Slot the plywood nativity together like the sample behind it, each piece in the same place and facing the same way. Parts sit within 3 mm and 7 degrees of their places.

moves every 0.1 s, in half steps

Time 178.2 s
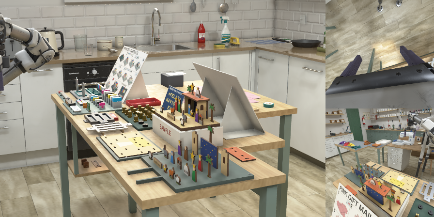C514 R362584640499600500481500598110e379560722

hold
B500499500
B501497501
B502495502
B504492503
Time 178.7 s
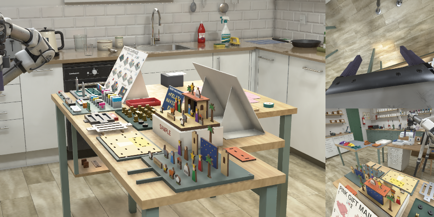C514 R362584640499600500481500598110e380560722

B505489504
B506486505
B507484506
B509481507
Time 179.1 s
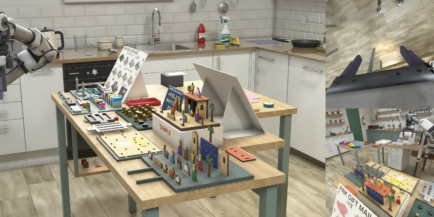C514 R366584636499600500480500598110e383560719

B510479508
B511476509
B511474510
B512471511
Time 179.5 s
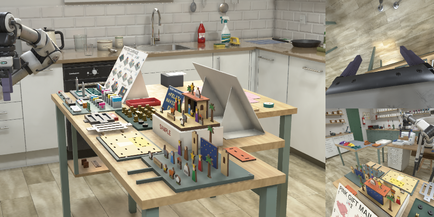C514 R374584631499600500477500597110e388560713

B514469511
B515468512
B516466513
B516464514
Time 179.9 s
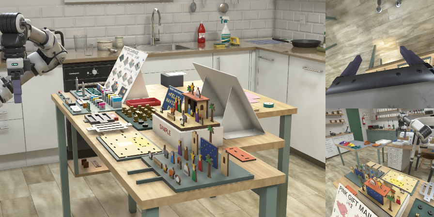C514 R384584623499600500474500596110e395560706

B517462514
B518460514
B519459515
B519458516
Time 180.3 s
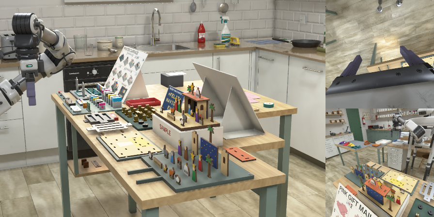C514 R397584614499600500469500595110e405560697

B520457517
B520456517
B521455517
B521454517
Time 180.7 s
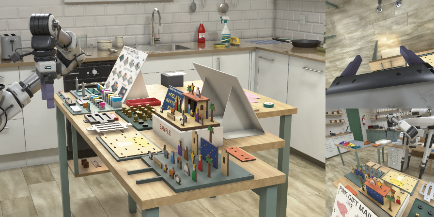C514 R412584605499600500465500594110e416560689

B521453517
B521453517
B521453517
B521453518
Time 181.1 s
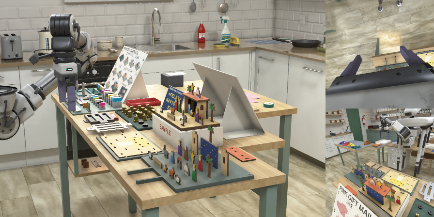C514 R429584595499600500460500592110e428560679

B521454518
B522454517
B521454517
B521454517
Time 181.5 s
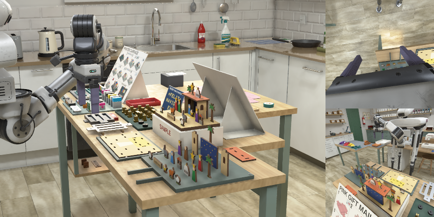C514 R446584588499600500455500589110e440560671

B520455517
B520456516
B519458516
B519459515
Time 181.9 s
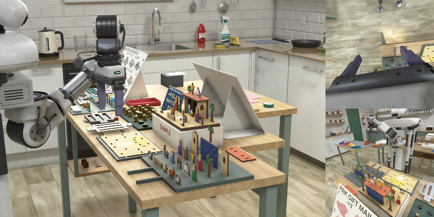C514 R462584580499600500451500587110e453560664

B518460515
B518461515
B517463514
B516465513
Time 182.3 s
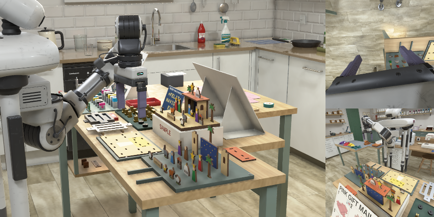C514 R477584575499600500447500585110e464560658

B515467512
B514469512
B513471511
B512473510
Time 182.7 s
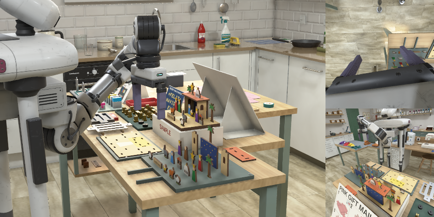C514 R489584571499600500444500583110e473560654

B511475509
B510478508
B509481507
B507483506
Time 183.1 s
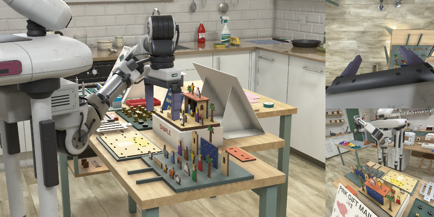C514 R498584569499600500442500582110e480560651

B506485506
B505488505
B504491503
B503494502
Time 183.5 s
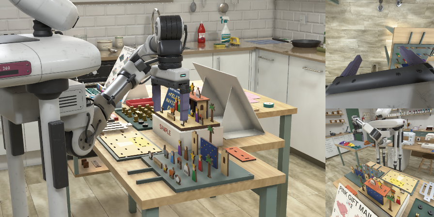C514 R502584567499600500441500581110e483560649

B502496501
hold
hold
hold
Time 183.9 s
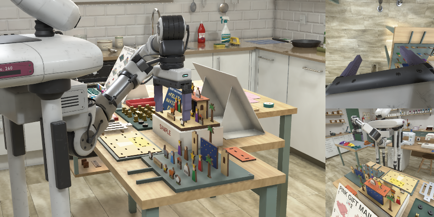C514 R503584567499600500441500581110e484560648

R507500517500500500460
R515500537500500500460
R525498561500498500460
R530498581500496500460
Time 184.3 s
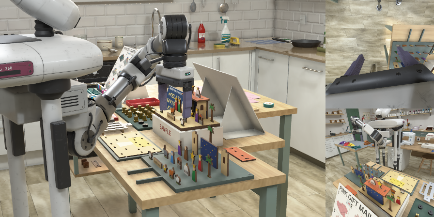C514 R506584574499600499441500581087e482563653

R535498594500492500460e454522546
R537500599500490500460e434502544
R538498601502488499461e422486536
R537498599502486499500e438494527
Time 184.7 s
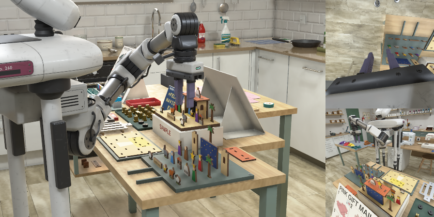C514 R514584594499600499435500576030e470566662

R539498598502486499500e460508523
R539498598500486500500e467510520
R539498598500484500500e465502514
R537498599502486499500e467494509
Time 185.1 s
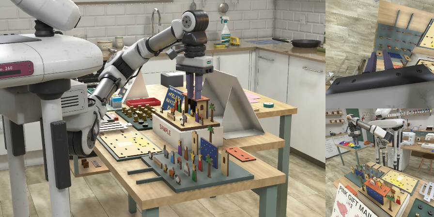C514 R523583615499600499427500569019e461567666

R537498599503488501500e474492506
R537498599503490501500e482492503
R538498595502492499500e489494500
R534498585502494499500e495496498
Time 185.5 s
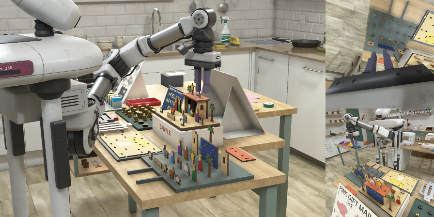C514 R531583636499600499422500563019e457566667

R526498565e499496498
R517500543e501496497
R510500520
hold
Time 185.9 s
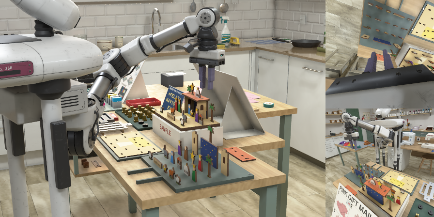C514 R535583646499600499422499562019e457565667

hold
hold
R494506491499480498500
R489512483499458498500
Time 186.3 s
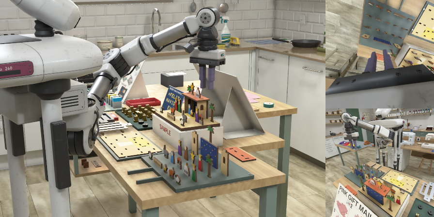C514 R535583645499600500419500558019e457565667

R487512484500440500500
R488510487500430500500
R490510487499426498500
R491512488499424498500
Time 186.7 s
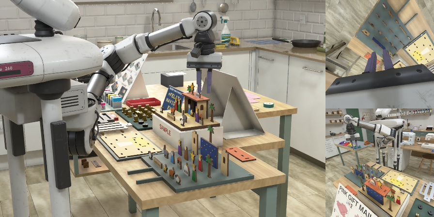C514 R532586642500600499401500514019e452561666

R490520487500426500500e480488497
R490530487500432500500e488506507
R492554486499452498500
R494578490499474498500
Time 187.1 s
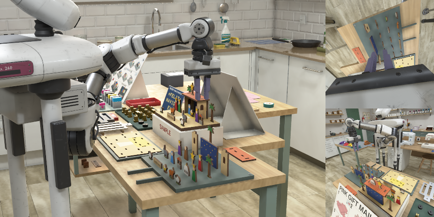C514 R530593639500600499405500467019e448561667

R495594493498490501500
R497602497
R500606500500500500500
R500606500
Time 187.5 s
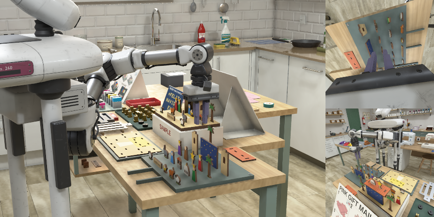C514 R530614638500600499407500463019e447570672

R498602501
R498592501
R500570500
R500546500
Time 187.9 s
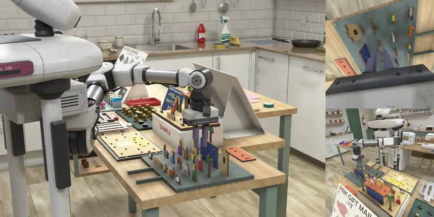C514 R530633638500600499407500463019e446578675

R500524500
hold
hold
hold
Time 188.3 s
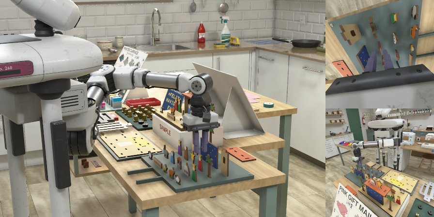C514 R530636638500600499407500463019e447580675

R499518498
R500538496
R501548497
R502542499
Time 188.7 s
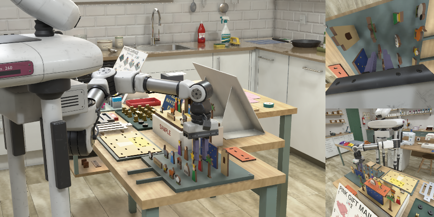C514 R530643638500600499407500463019e447583676

R500526500
hold
hold
R498498501500500500481
hold
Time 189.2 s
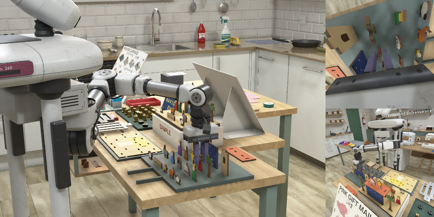C514 R530646638500600499407500463019e447584676

R500500500
hold
hold
hold
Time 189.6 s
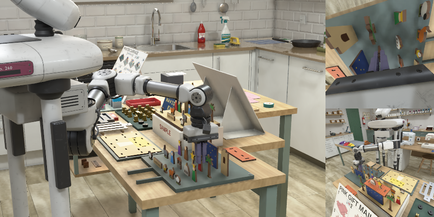C514 R530645638500600499407500463005e447584676

R500496500
R500480500
R500460500
R498436505
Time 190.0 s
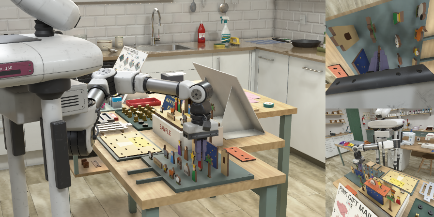C514 R530641638500600499407500463005e447582676

R491424514
R473432539
R452450564
R440474582
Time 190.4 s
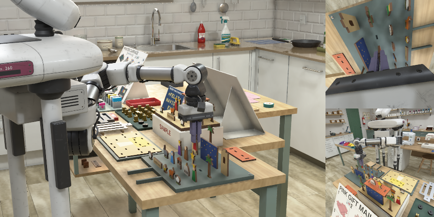C514 R524628646500600499407500463005e438577675

R438492587
R437504590
R435508591501500502500
R435510591
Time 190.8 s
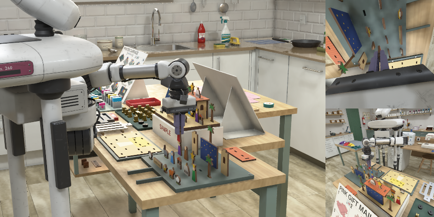C514 R511627664500600499407500463005e422581676

R435510591
R437510590
R435508591501500502500
R435508591
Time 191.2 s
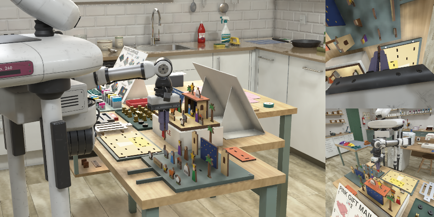C514 R498629684500600499407500463005e409585674

R437510590
R437510590
R435508591
R434508589
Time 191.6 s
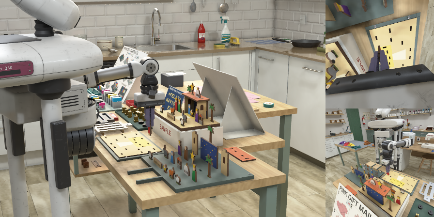C514 R484631703500600499407500463005e401588672

R437510590501500502500
R437510590
R437508590
R435506591
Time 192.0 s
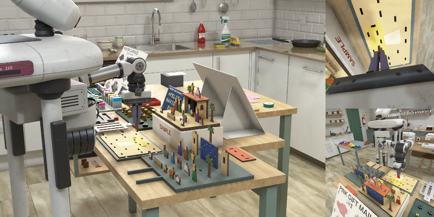C514 R471633722500600499407499463005e398590672

R437508590
R439516585
R446522575
R466528550
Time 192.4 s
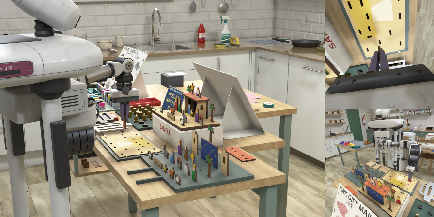C514 R458636740500600499407499463005e400592673

R486530525
R497520508
hold
hold
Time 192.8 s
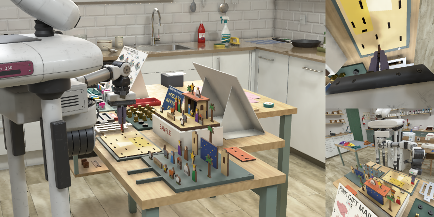C514 R456640743500600499407499463005e400594673

hold
hold
R502506499
R502510499
R502514499
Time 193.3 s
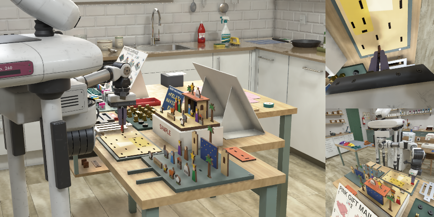C514 R457642743500600499407500463005e400594673

R500514500
R500512500
R500510500
R500512500
